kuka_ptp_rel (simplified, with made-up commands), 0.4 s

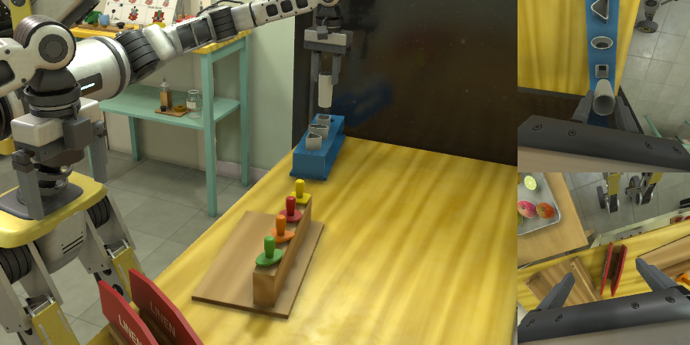R joints 113 62 -81 123 -64 108 -114, 321 -234 1111, 0 0 -100, 0 100 0, 110. L joints 129 86 -111 75 88 -107 77, 347 597 1052, 0 -1 -100, -100 1 0, 37. Torso joints 404. Base. Camera 903 -721 1497, -44 78 -45, 87 50 0

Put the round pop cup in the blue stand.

L: PTP_REL {A1 -3.90, A2 0.40, A3 -1.09, A4 -5.51, A5 -0.16, A6 5.06, A7 -5.27}
L: GRIP(26.8)
